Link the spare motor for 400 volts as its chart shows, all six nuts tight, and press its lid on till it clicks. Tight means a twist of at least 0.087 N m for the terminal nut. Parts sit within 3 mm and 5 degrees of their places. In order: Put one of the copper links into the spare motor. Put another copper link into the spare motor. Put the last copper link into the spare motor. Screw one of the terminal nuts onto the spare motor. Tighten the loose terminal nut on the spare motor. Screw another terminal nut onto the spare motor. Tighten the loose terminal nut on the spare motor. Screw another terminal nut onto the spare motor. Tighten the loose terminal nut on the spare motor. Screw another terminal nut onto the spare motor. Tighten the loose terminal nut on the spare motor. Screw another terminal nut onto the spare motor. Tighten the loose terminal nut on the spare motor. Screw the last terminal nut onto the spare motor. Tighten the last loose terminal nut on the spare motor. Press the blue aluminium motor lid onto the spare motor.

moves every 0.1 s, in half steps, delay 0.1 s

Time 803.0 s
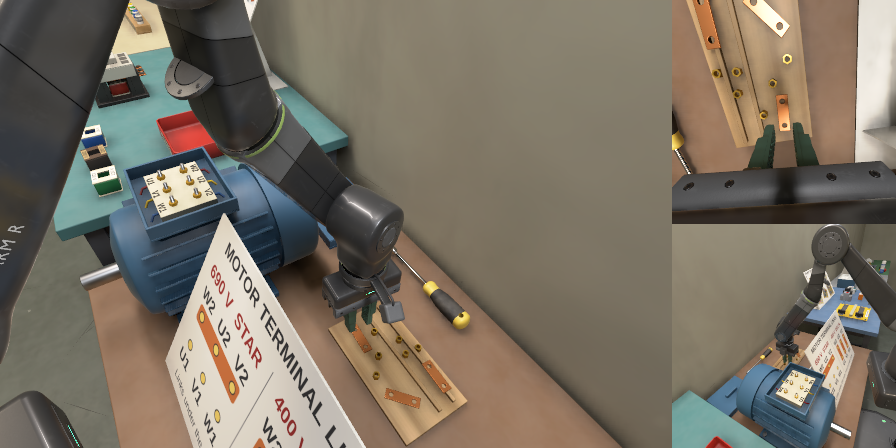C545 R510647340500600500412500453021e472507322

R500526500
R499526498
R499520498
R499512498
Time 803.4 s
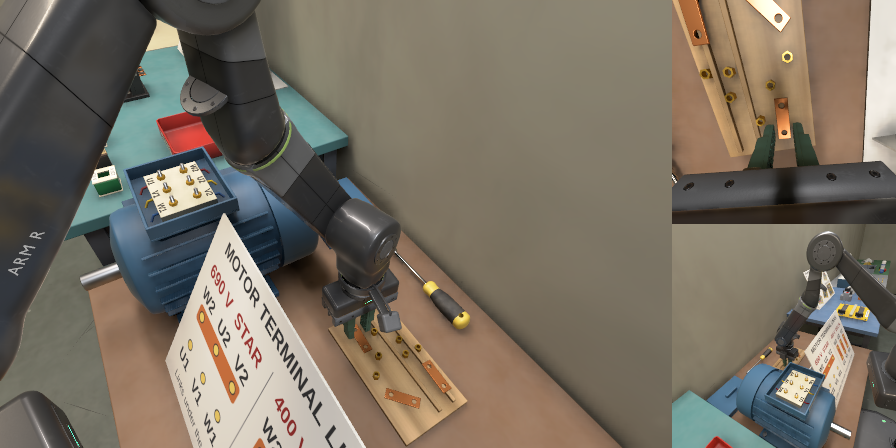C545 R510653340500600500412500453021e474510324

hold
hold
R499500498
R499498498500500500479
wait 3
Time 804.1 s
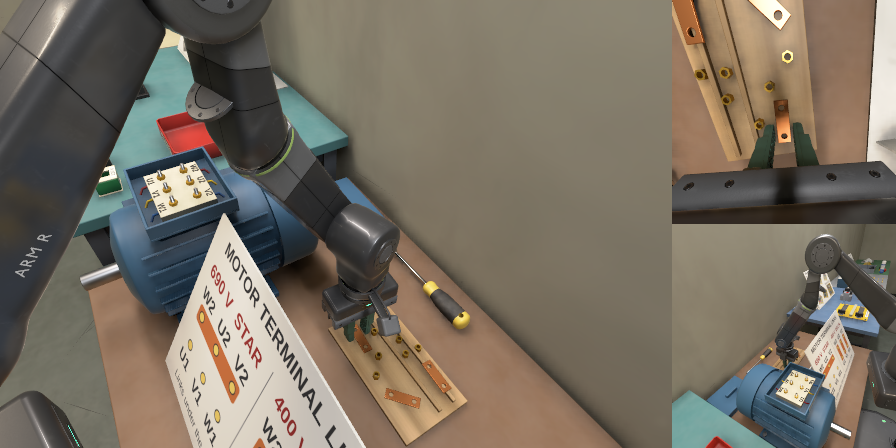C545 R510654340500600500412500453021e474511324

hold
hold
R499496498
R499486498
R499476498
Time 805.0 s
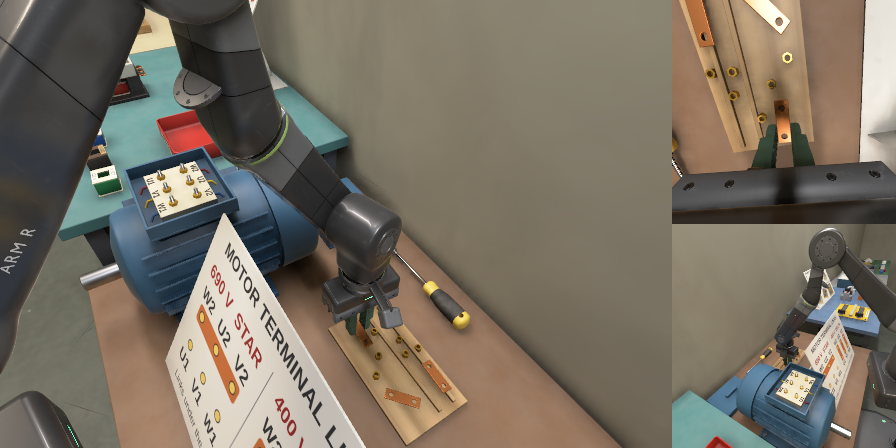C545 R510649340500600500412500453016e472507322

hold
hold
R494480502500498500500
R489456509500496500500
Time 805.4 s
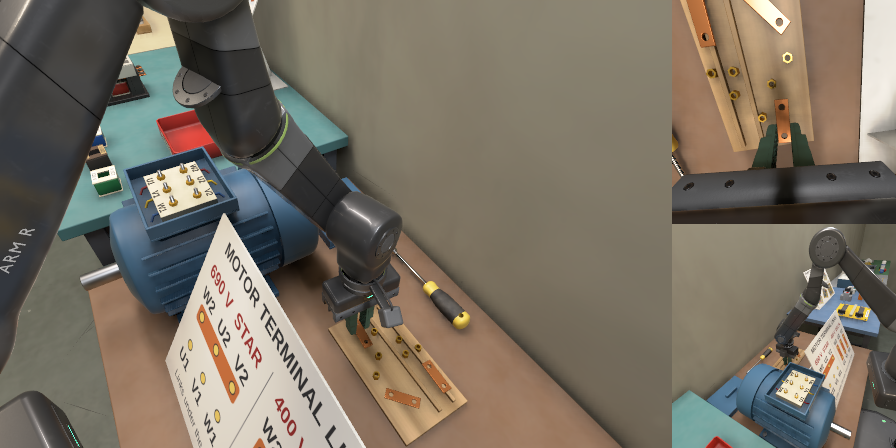C545 R509648340500600500412500452015e472506322

R478428517502494499500
R469410525500490500500
R461398531500488500500
R456396537500490500500
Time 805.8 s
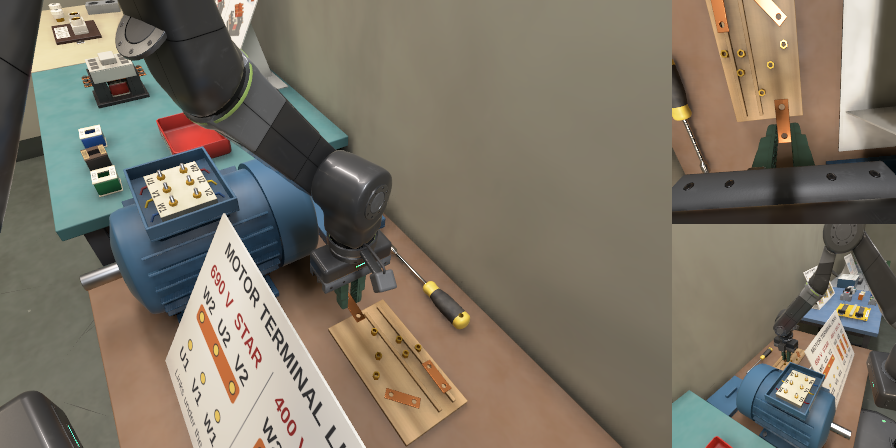C545 R504630345500600500416501446015e460494316

R451398538501502502500
R448400538500516503500
R444402539498536501500
R440404540500554500500
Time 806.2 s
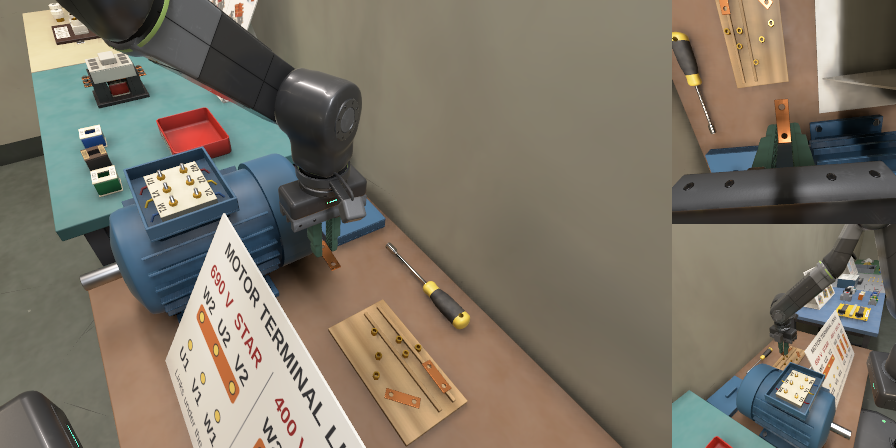C545 R492608354500600500410500457015e446482309

R436406538501568502500
R431410539501574502500
R426416538501578502500
R421424539500582500500
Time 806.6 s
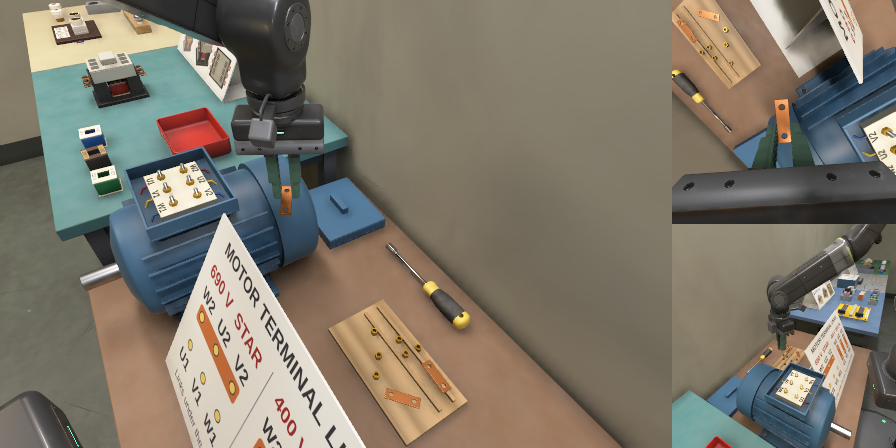C545 R478589362501600500400501509015e433475302

R414432539500580500500
R405442541501576502500
R397460540501570502500
R394480537500564503500
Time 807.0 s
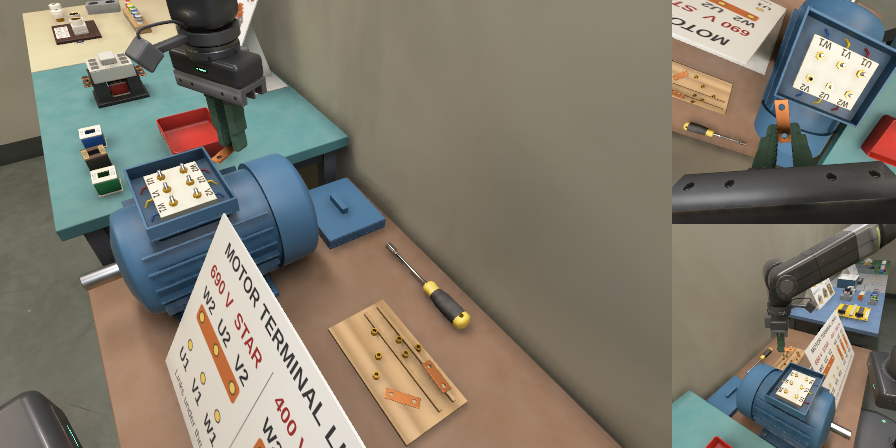C545 R460577370501600500417501556015e425472298

R399504536500552503500
R409526530501538502500
R435538521501524502500
R460540511501512502500
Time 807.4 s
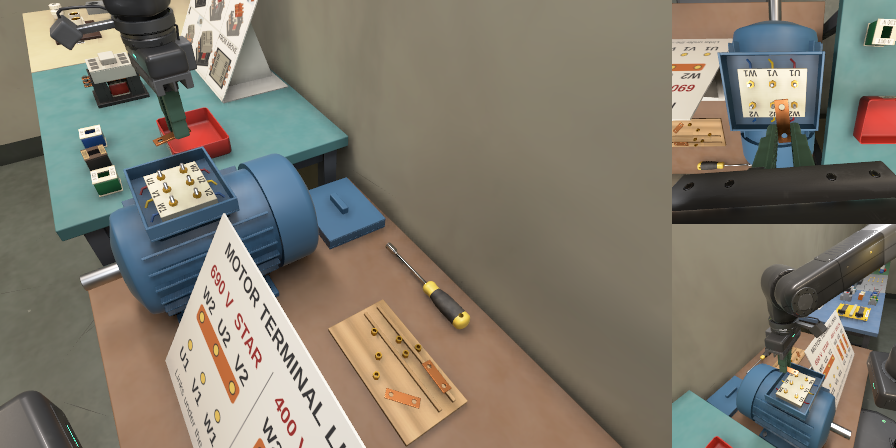C545 R438580377501600500443501582015e417473302

R482532504
R494520499
R499510498
R500502497
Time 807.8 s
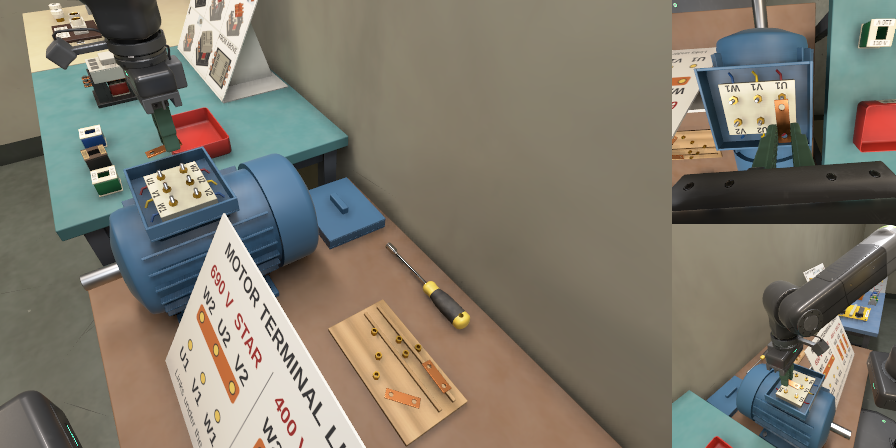C545 R436586378500600500444500583015e416474304

hold
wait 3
R502498496
hold
hold
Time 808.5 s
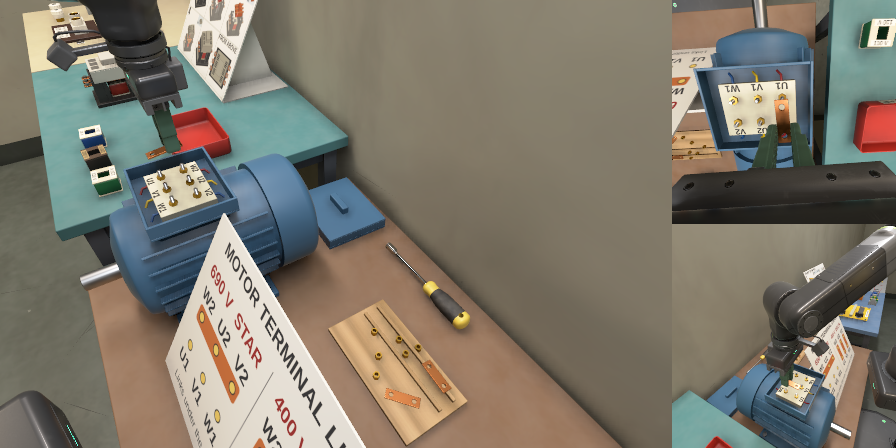C545 R436586378500600500444500583015e416474304

hold
R502514496500502500500
R502528496500504500500
R502528499
R502520499
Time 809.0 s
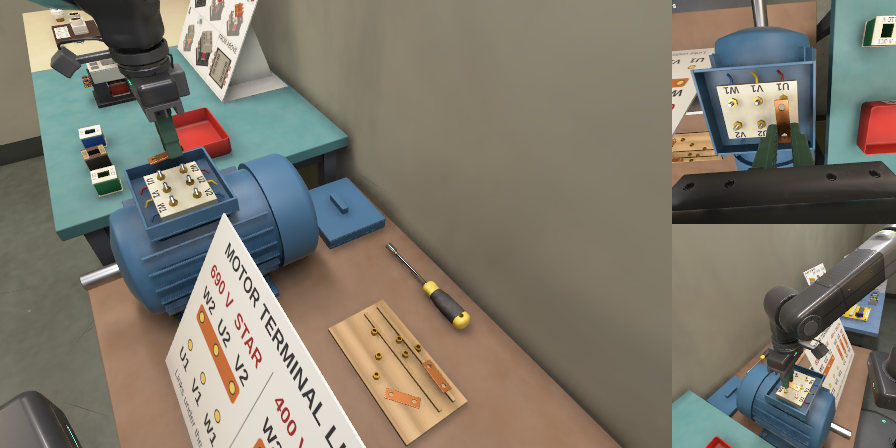C545 R436589378500600500446500584015e417475307

R500510497
hold
hold
hold
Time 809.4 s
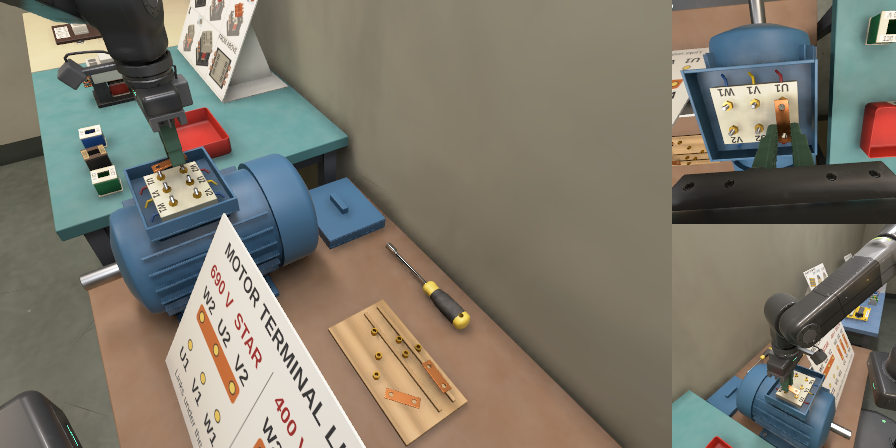C545 R436592378500600500446500584015e417476308

R500504497
R500510497
R500514497
R500514497
R500516497
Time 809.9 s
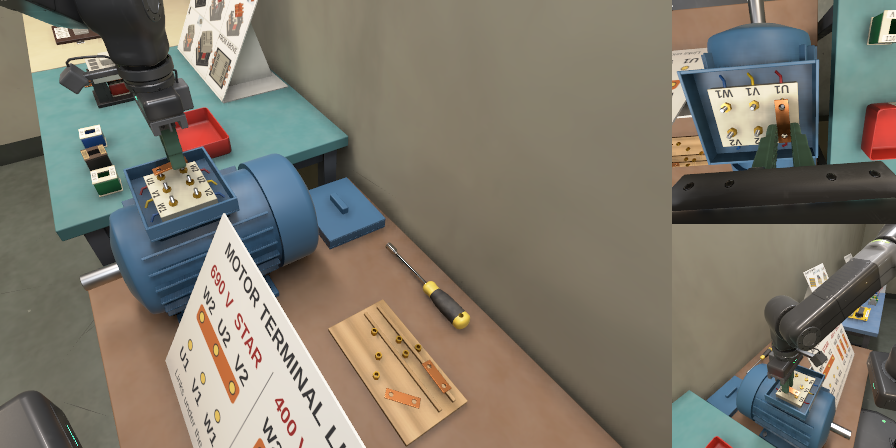C545 R436594378500600500446500584015e417477309

R500514497
R500508497
hold
hold
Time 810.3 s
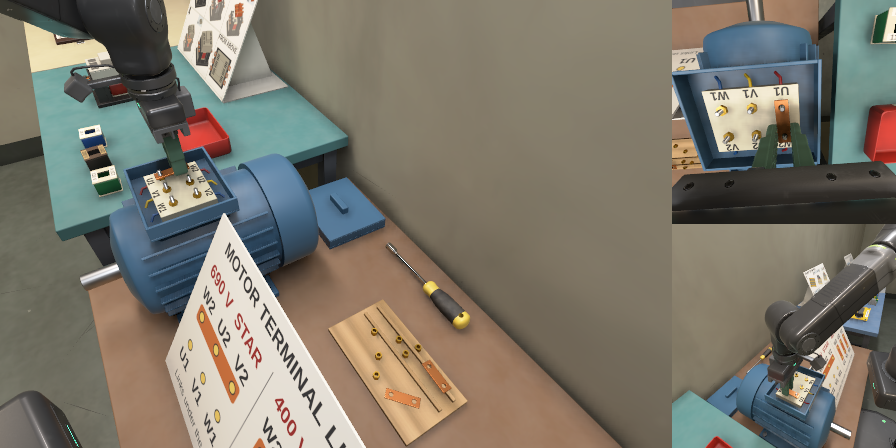C545 R436596378500600500446500584015e417477310

hold
R500502497502502499510
R500502497502502499508
R500500497500500500500
hold
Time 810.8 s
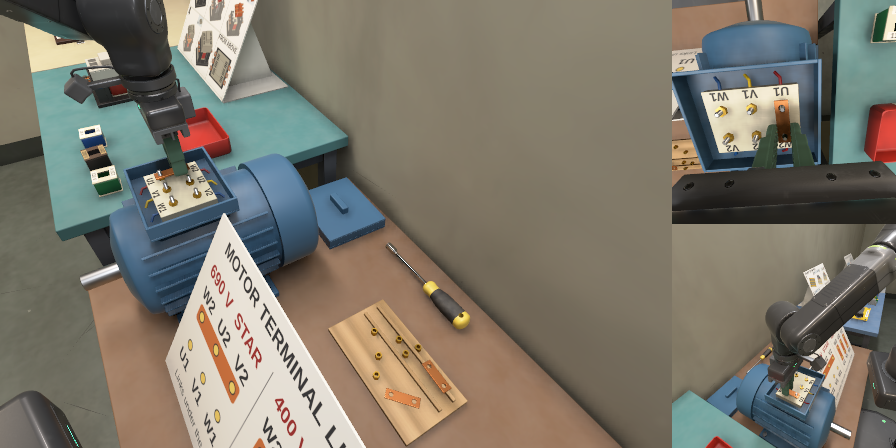C545 R436596378500600500446500584015e417477310

R502500499
hold
R503490498
R508476494502502499500
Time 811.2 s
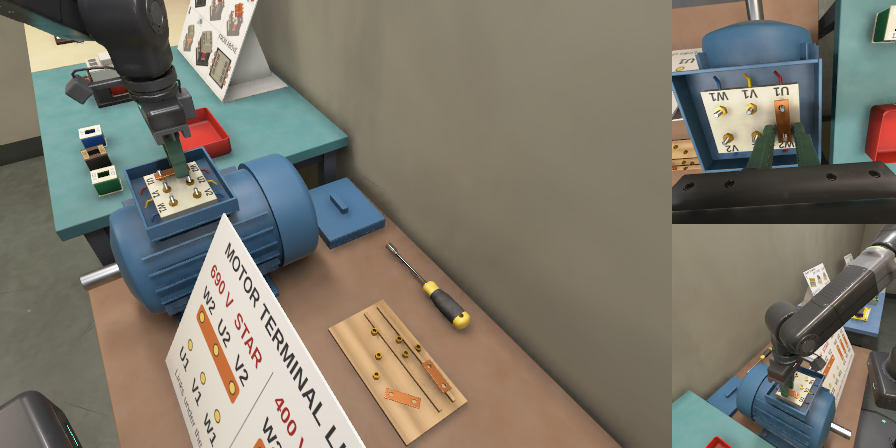C545 R437596378500600500446500584023e417477310

R523462487502506499500
R543452477500510500500
R568452467500516500500
R594458454500524500500
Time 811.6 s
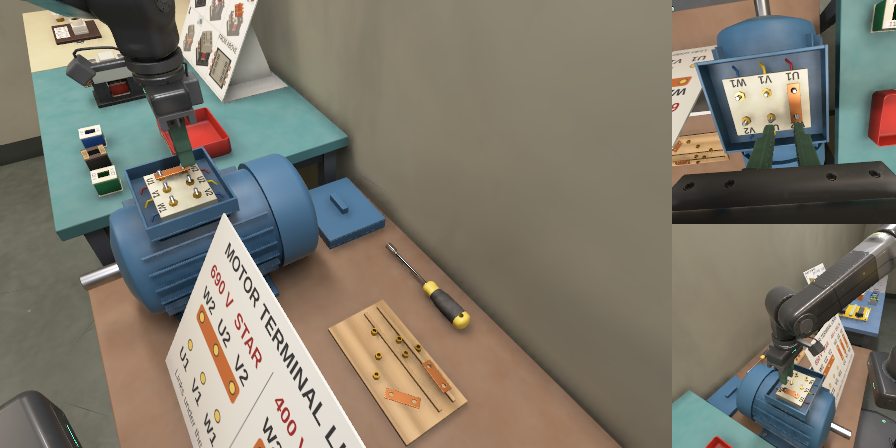C545 R445587374500600500453500588023e420474303

R608474443500528500500
R611492438500530500500
R609512435500528500500
R607528432499528498500
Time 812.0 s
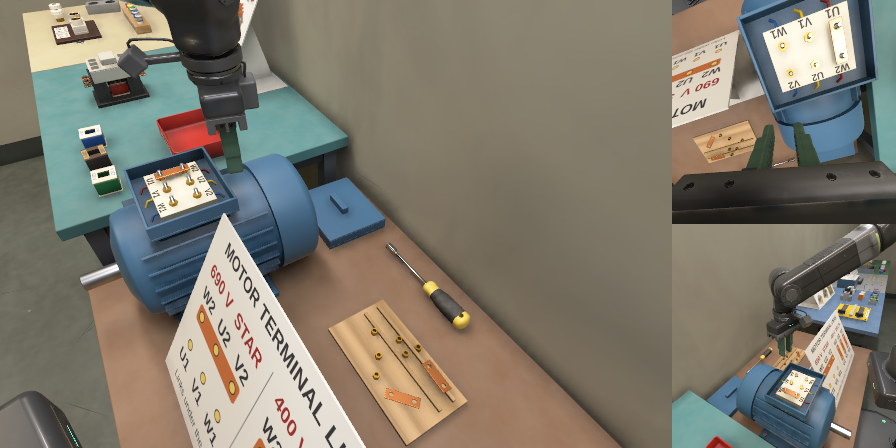C545 R469585362500600501472499596023e429472298

R601542428499528498500
R594554429499526498500
R590562430499524498500
R585570431499522498500
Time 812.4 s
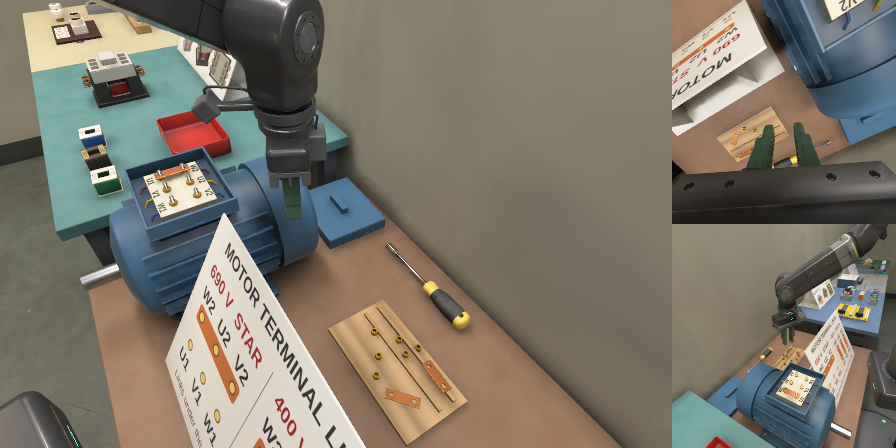C545 R490596347500600500491500600023e440475299

R580576430500522500500
R575582431500522500500
R571586432499520498500
R567588433500518497500
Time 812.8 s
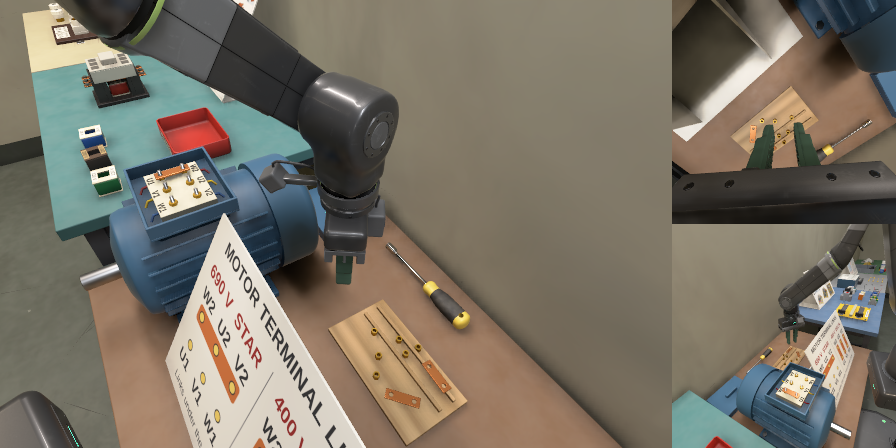C545 R507613333499600500507500600023e456483302

R562590433500518497500
R559594433499518498500
R556596438499518498500
R548594445500516500500
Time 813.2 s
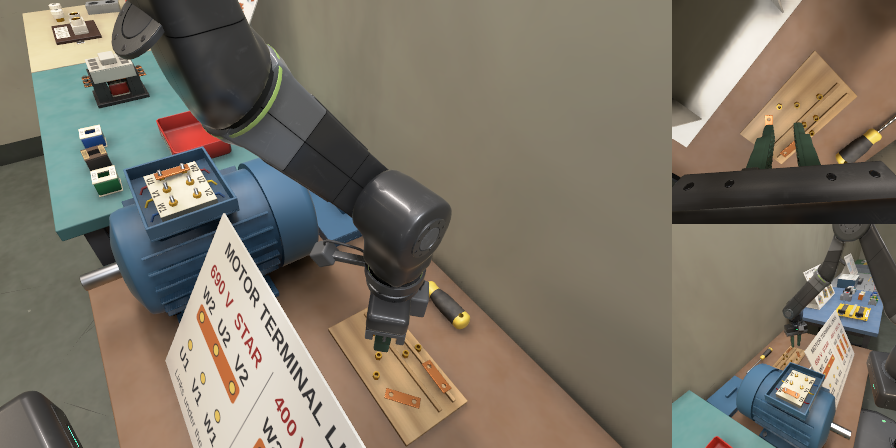C545 R520633319500600500521500598023e474495304

R538582455502512499500
R527564466500508497500
R514544479499506498500
R505528491
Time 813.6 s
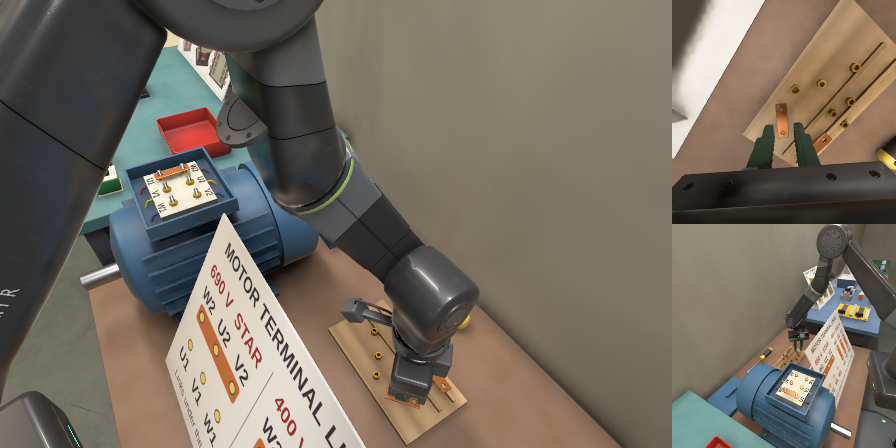C545 R527648312500600500528500596023e486506304

R502514496
hold
hold
hold
R497500500
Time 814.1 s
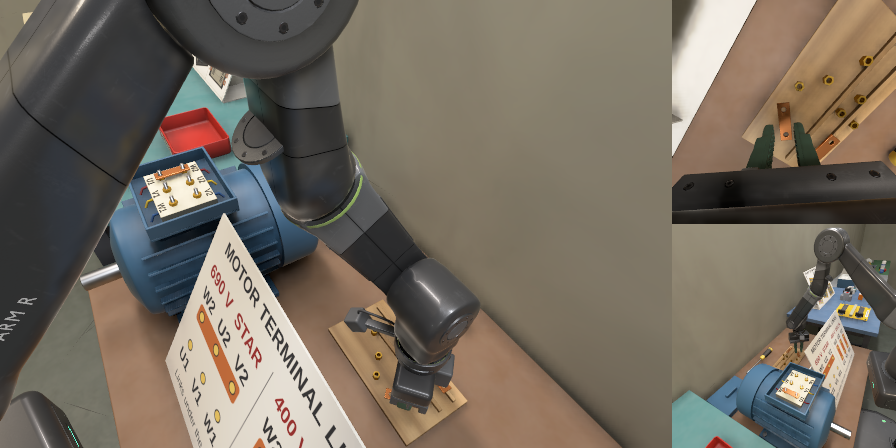C545 R527650311500600500528500596023e487507305

hold
R496508501
R497518502
R497520502
R498516501
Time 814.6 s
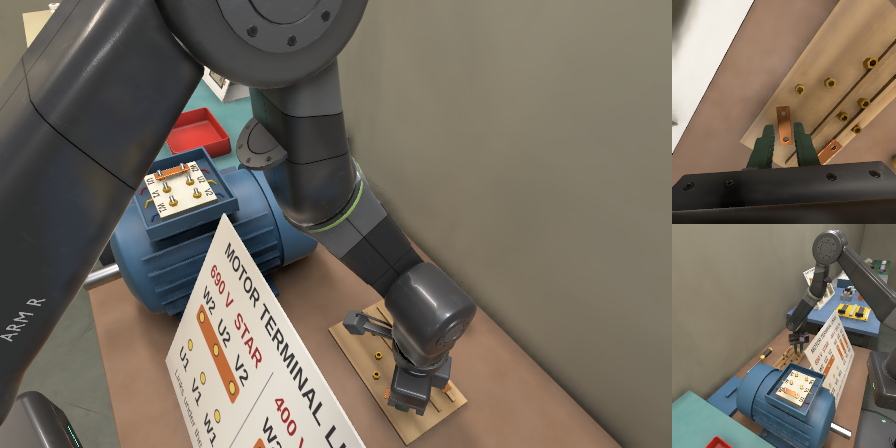C545 R527653312500600500528500596023e488510306

R499508498
hold
hold
R497498500500500500477
hold
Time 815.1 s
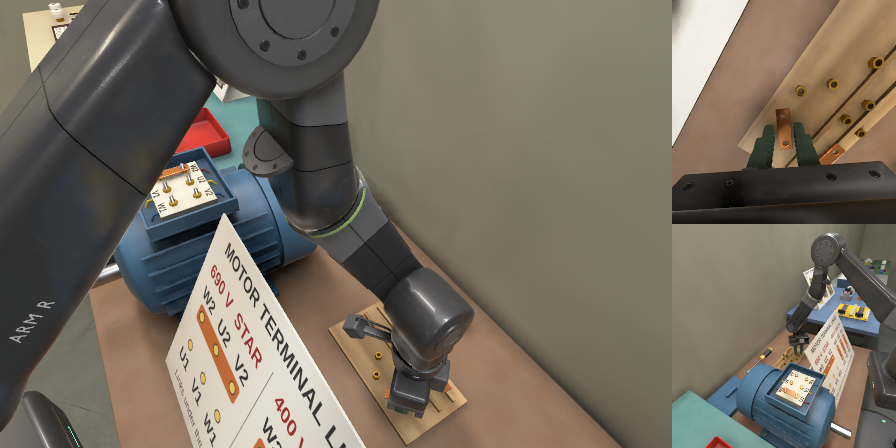C545 R527654312500600500528500596023e489511306

hold
hold
hold
hold
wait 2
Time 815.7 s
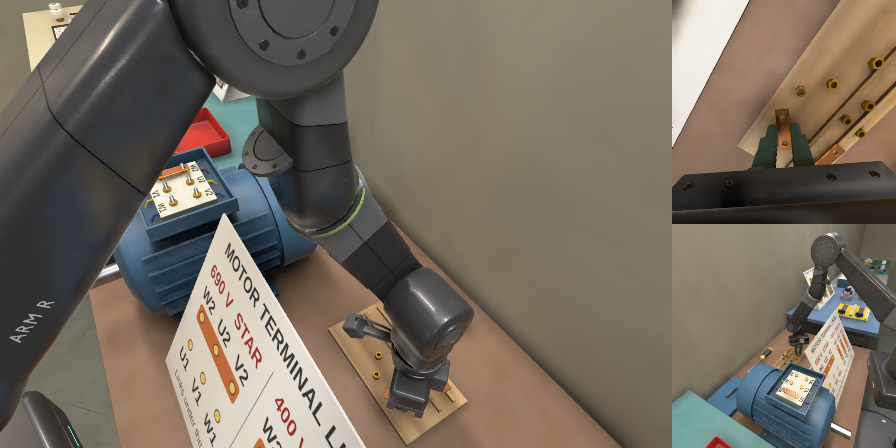C545 R527654312500600500528500596015e489511306

hold
R500488500
R500476500
R497474500
R497478500
hold
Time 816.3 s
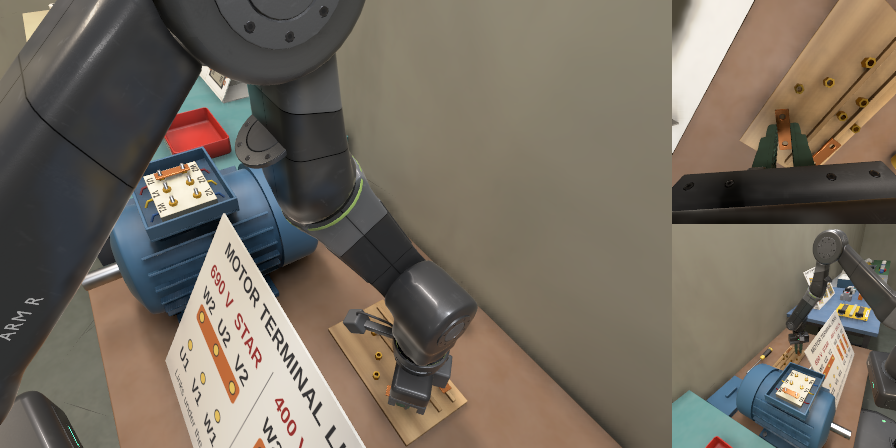C545 R527650312500600500528500596015e487508305

hold
hold
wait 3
R496498501
hold
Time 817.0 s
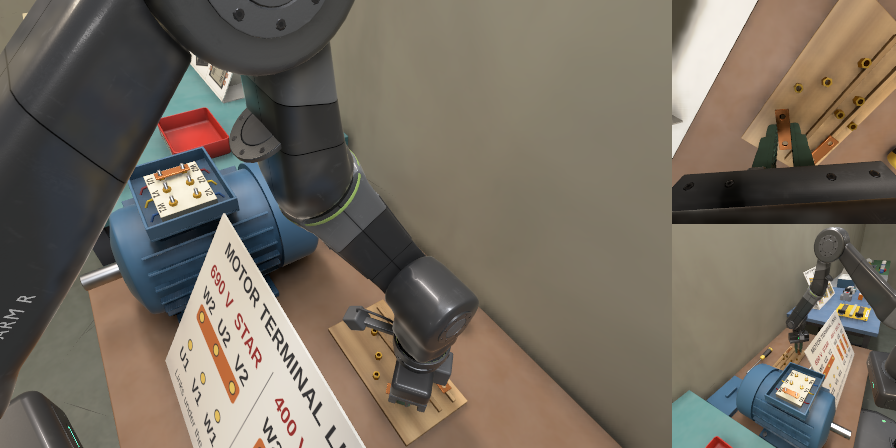C545 R527649312500600500528500596015e487507305

hold
hold
R492480506502498499500
R487456515502494499500
R473430531500490500500
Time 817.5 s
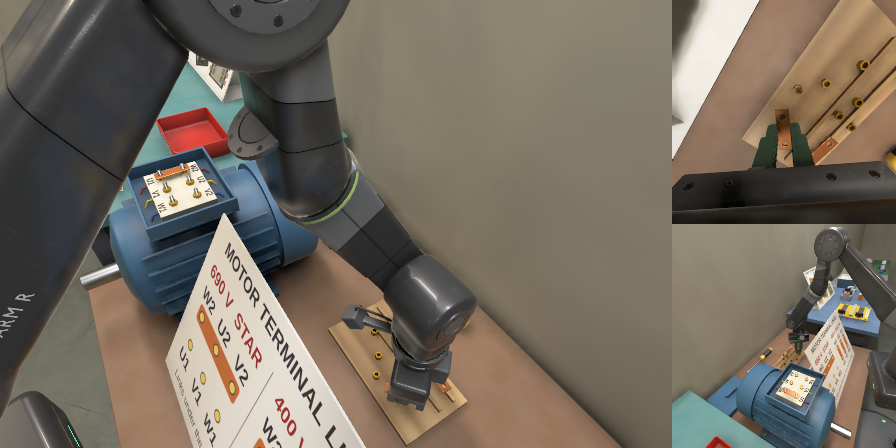C545 R526646313500600500527500596015e484504305

R462414545500486500500
R452406555500484500500
R447406559498482501500
R446408560498482501500
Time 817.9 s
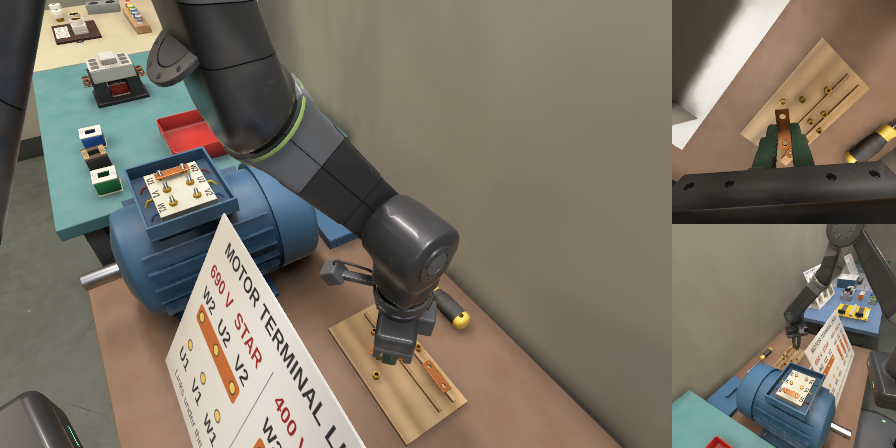C545 R517628323501600500517500599015e468490304

R444408562500482500500
R440410560500482500500
R439412558501482502500
R436414558501482502500
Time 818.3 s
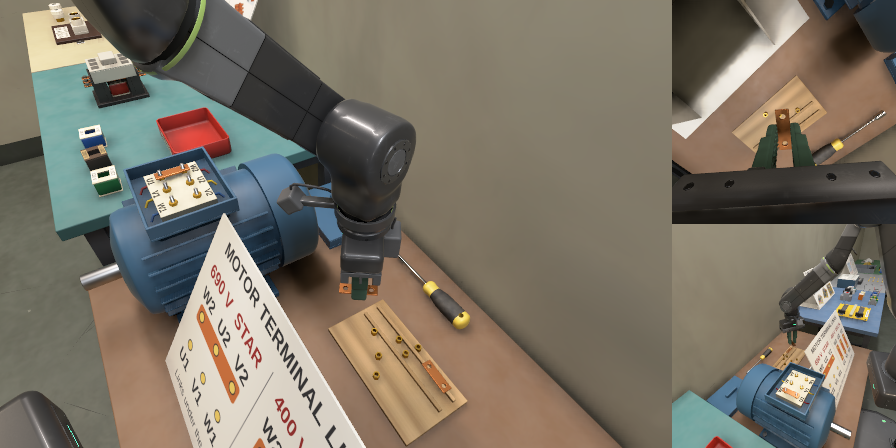C545 R505609336501600500503500600015e451480301

R433416560501480502500
R427420560500480500500
R423424558500480500500
R416430555501480502500
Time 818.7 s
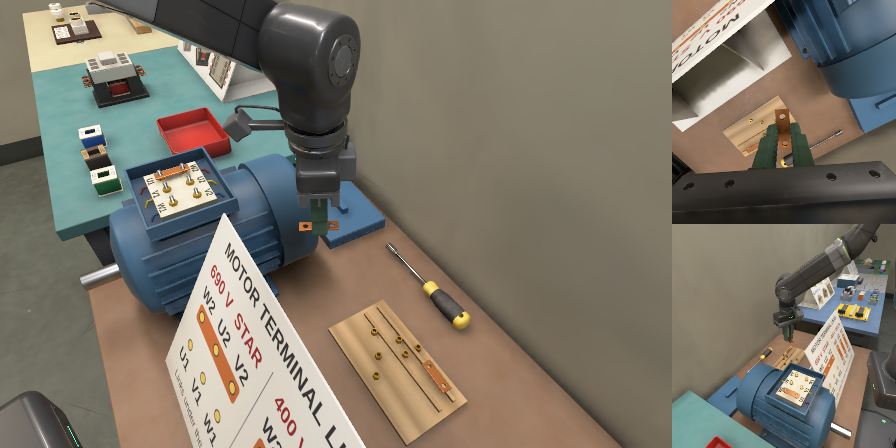C545 R490591349501600500489500599015e437474297

R410438553501478502500
R401450549501476502500
R395464547500474500500
R390484541500472500500
